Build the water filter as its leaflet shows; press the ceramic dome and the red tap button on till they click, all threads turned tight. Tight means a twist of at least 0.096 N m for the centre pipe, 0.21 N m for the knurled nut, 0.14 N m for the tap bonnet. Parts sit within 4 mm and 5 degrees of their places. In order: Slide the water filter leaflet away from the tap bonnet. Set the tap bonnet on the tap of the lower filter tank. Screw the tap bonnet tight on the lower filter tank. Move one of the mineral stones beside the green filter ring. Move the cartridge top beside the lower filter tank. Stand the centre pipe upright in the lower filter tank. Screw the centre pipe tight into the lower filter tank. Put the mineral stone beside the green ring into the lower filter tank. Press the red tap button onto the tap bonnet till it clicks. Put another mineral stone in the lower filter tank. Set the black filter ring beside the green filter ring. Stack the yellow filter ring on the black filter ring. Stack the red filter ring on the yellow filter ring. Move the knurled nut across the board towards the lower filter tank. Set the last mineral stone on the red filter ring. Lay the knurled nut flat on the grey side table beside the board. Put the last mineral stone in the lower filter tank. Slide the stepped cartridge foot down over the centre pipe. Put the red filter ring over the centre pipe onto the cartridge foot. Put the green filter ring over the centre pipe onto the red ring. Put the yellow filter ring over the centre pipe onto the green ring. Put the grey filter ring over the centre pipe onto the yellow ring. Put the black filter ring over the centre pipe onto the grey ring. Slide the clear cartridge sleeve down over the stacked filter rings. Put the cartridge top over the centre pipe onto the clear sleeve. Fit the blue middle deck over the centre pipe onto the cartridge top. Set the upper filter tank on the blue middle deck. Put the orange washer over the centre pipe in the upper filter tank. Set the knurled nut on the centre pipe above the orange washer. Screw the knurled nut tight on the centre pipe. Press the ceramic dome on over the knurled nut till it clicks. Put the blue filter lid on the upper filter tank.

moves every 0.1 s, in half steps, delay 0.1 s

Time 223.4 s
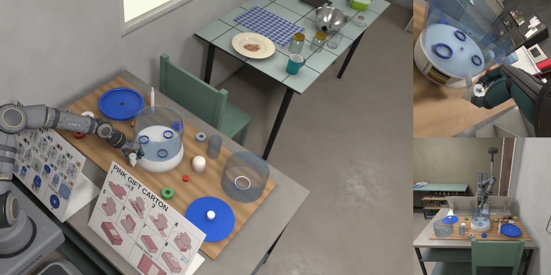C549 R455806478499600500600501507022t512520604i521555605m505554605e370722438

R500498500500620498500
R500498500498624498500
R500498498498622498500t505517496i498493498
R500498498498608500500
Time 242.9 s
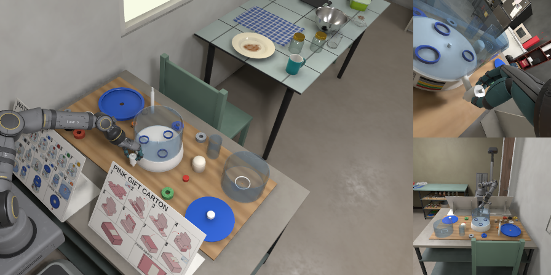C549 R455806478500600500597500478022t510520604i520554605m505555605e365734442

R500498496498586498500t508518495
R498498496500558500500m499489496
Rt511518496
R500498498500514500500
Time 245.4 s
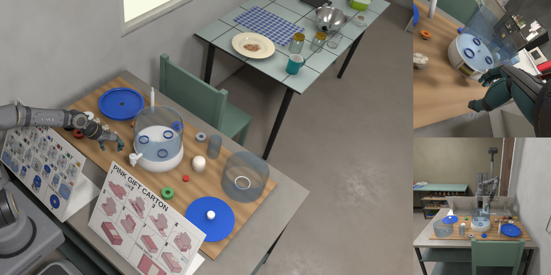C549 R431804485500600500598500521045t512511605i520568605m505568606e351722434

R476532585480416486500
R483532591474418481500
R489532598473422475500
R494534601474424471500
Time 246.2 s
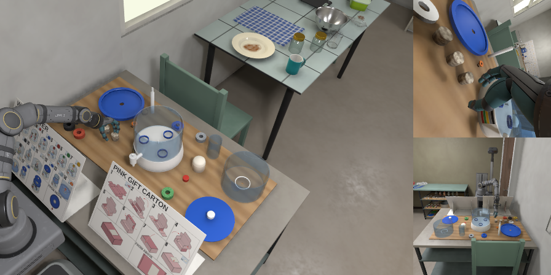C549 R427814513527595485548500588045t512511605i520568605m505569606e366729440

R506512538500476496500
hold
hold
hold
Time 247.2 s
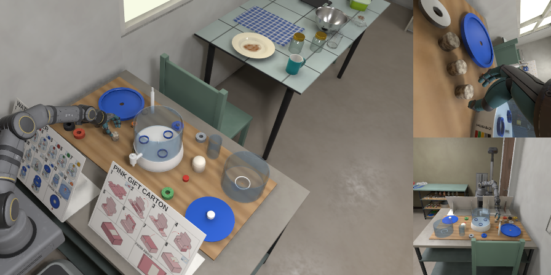C549 R428817521533594489532500595045t512511605i520568605m505569606e373733442

Re532484494
hold
Re532486494
hold
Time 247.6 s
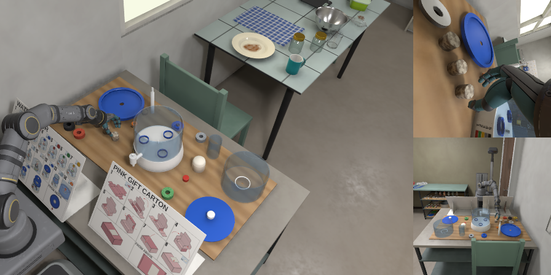C549 R428817521533594489532500595045t512511605i520568605m505569606e377730441

Re524492495
hold
hold
hold
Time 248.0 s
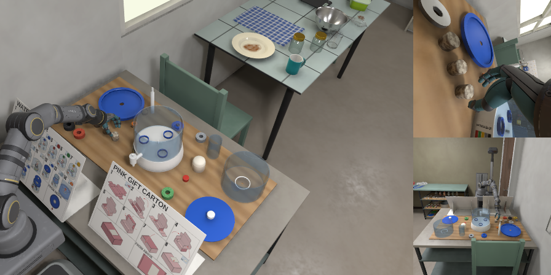C549 R428817521533594489532500595045t512511605i520568605m505569606e380729441

hold
hold
R502508500
R502520500
R502530500
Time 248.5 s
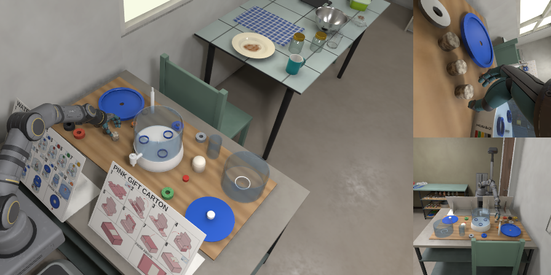C549 R428817521533594489532500595045t512511605i520568605m505569606e381729441

R500536500
R500540498
R500540498
R502530498
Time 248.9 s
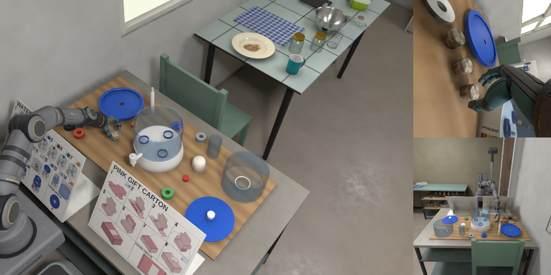C549 R428822522533594489532500595045t512511605i520568605m505569606e381733442

hold
hold
hold
hold
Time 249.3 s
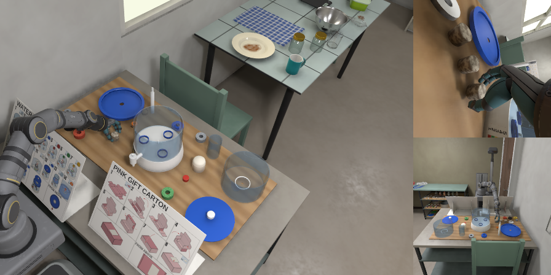C549 R428826521533594489532500595045t512511605i520568605m505569606e381736442

Rt500505500i500495500m500495500
hold
Rt500505500i500495500m501495500
Rt500505500i500495500m501495500
Rt500504500i500495500m500495500
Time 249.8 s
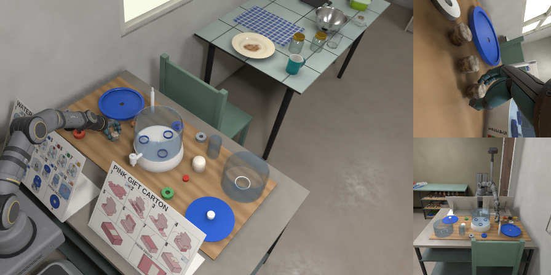C549 R428826521533594489532500595036t513515605i520564605m505564605e381736442

Rt500504500i500495500m500494500
Rt500499500i501500500m500494500
Rt500502500i500499500m500499500
Rt501507499i500498500m500499499
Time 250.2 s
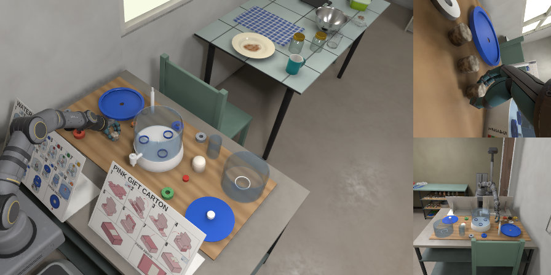C549 R428826521533594489532500595030t513517605i520560605m505559606e381736442

Rt501512498i499495499m500497498
Rt501509498i499496499
Rt500509498i499495499m500495499
hold
hold
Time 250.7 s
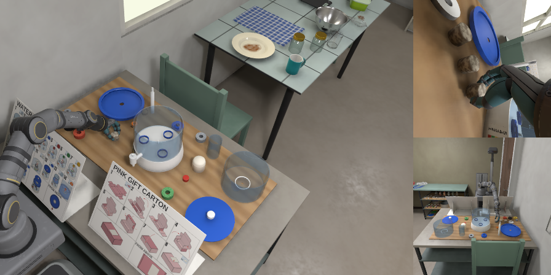C549 R428826521533594489532500595028t513518605i520560605m506559605e381736442

R504478498t501510498i500494499
R507454493500504500500
R518422484500508500500m499495498
R527398473500514502500
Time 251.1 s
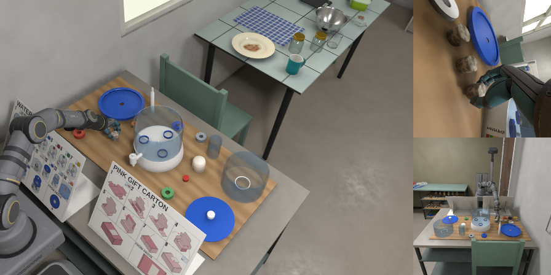C549 R428824521533594489532500595028t513518604i520559605m506558606e381734442

R538378463500520502500t501511498m500495498
R543366459500522502500t501512498i499493499
R547360456498524500500
R549356454498526500500
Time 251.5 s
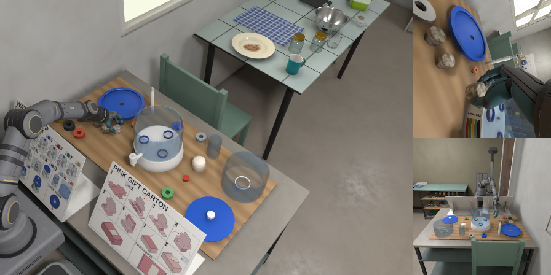C549 R433807517531594487540500592027t513519605i521559606m505557605e381721437

R549356454498526500500
R552362449500528500500
R565384438500534500500
R583412422500542500500
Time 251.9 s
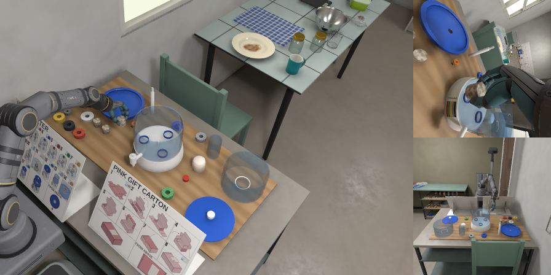C549 R440785509529594482552500585027t513519605i521559606m506557605e383709430

R600448408500552502500
R609474399500556502500
R612490394500560502500
R616498392500560500500
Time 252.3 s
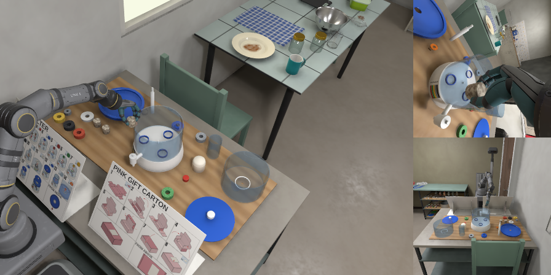C549 R454774496523594476572500570027t513519605i521559606m506557605e385705425

R614506392500560500500
R611522396500558500500
R594556410500550500500
R576592429500540500500
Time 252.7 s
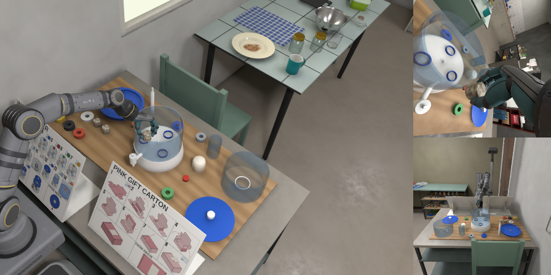C549 R471775479514595470590501543027t513519605i521559606m506557605e390707425

R560622443500530500500
R549638454500524500500
R536646466500518500500
R523650477
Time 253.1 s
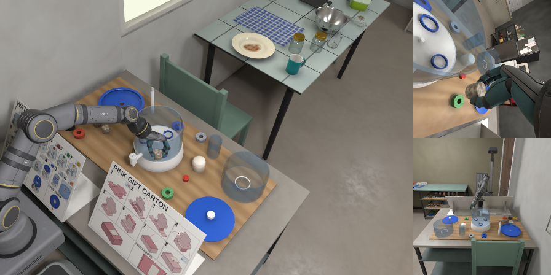C549 R481791469507595468597501525027t513519605i521559606m506557605e396715430

R513640488500506498500
R505624493
R502598498
R500574498500500500500
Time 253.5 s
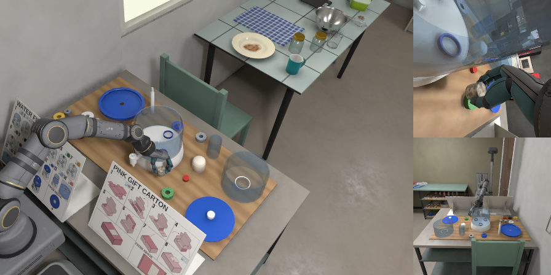C549 R484813466506594468598501520027t513519605i521559606m506557605e400729435

R500544498
hold
hold
hold
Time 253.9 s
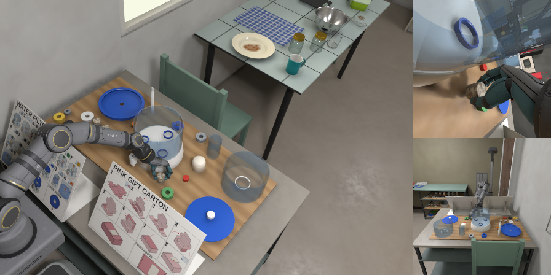C549 R484823466506594467598501520027t513519605i521559606m506557605e402735436

hold
R500502496512500497500
R499506494519500494500
R499510494521500493500
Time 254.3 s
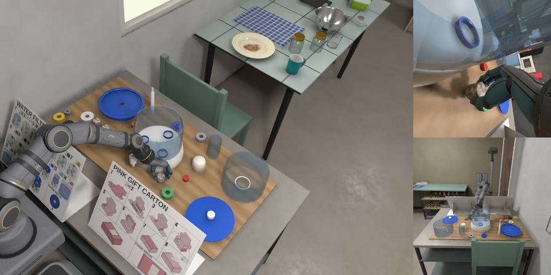C549 R484823466507595470598499520027t513519605i521559606m506557605e401735436

R500512496
R500514498
R500514498
R500510498
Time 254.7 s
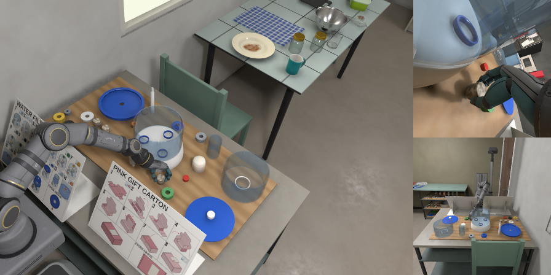C549 R484826466509597477598496520027t513519605i521559606m506557605e400734437

Rt502512497i498493498m500496499
hold
hold
Rt501506499i500496499m500498499
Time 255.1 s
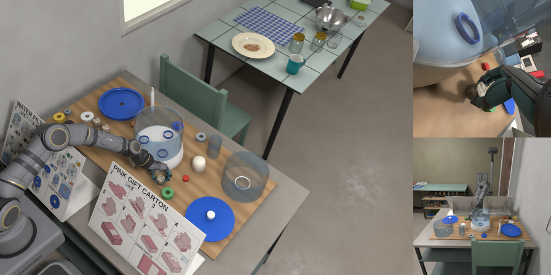C549 R484826466509597477598496520027t512519604i520559606m506558605e400735437

R500502500500502500500t500500501i501500500m500499500
Rt500499500i500501500m500501500
R502498500t500498500i500501500m500502500
R502478500t500498500i500502500m500502500
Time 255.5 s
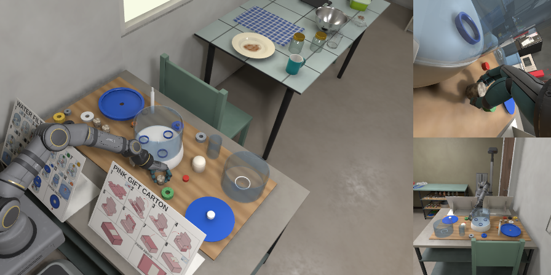C549 R484827466509597477598496519030t512517605i521561606m506559606e400735437

R502454500500498500500t500497500i500503500m500503500
R500420500t500493500i500508500m500508500
R500392500t500488500i499512500m500513500
R495370505500494500500t501484500i499515500m500516500
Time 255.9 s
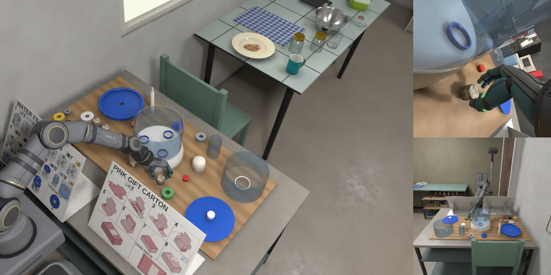C549 R484821466509597477598495519037t512514605i521564606m506563606e399731436

R487358512500490502500t501487500i500513500m500514500
R476352521502482502500
R467352530502474502500
R455360542504464504500
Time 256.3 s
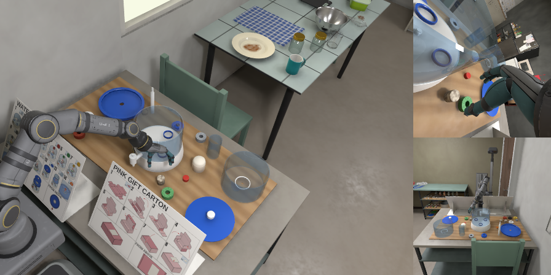C549 R482798468510597478597496525070t513498605i520581606m506581606e396717431

R442374553507454505500
R426410569507440507500
R409444585509428509500
R399476597509418509500
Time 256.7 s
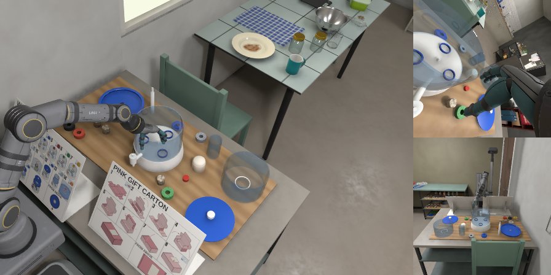C549 R473780477512598484587497549071t513497605i520582606m506581606e392704422

R391490603509414511500
R390498608508412513500
R390504608506412513500
R397524601506416513500
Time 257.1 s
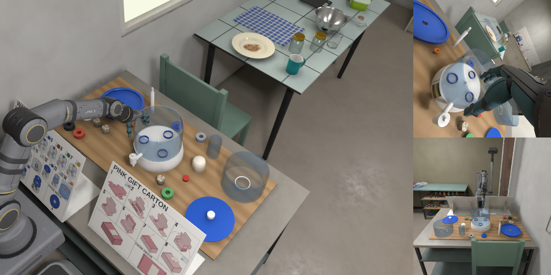C549 R456778493512599493557499582071t513497605i520582606m506581606e395700415

R406552592506424513500
R419584580504434514500
R430608571503442512500
R437624564501448512500
